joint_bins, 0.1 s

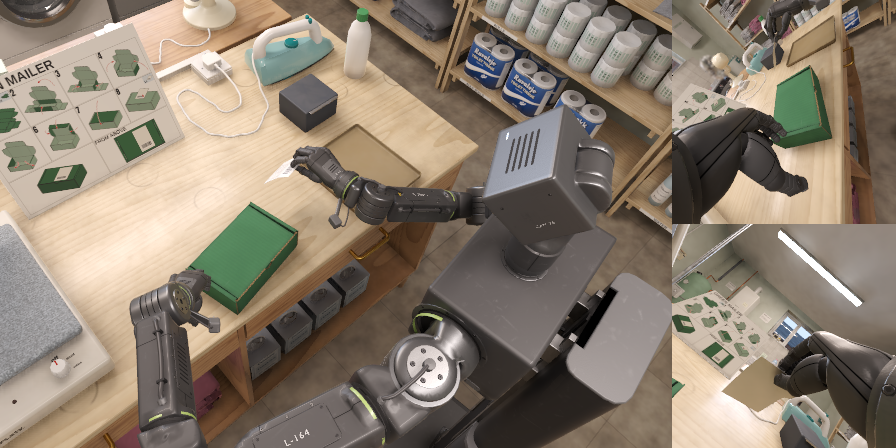R joints 21 26 -47 119 -40 -59 65, 554 -79 1025, 79 2 -61, 61 2 79, 0, tips 13 38 103, 17 46 105, 4 48 104, -11 46 102, -23 46 92. L joints 95 76 -108 109 106 -44 -32, 472 280 997, 0 0 -100, -55 83 0, 60, tips 13 -3 104, 17 -76 105, 3 -76 105, -10 -76 102, -23 -78 91. Torso joints 777. Base. Camera 49 502 1945, 31 -47 -83, -76 -65 9

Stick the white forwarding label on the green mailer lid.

130 116 122 122 122 124 125 0 128 128 128 128 128 128 128 128 128 128 128 128 128 128 128 128 128 128 128 128 128 128 192 128 128 128 128 128 128 128 128 128 128 128 128 128 128 128 128 128 128 128
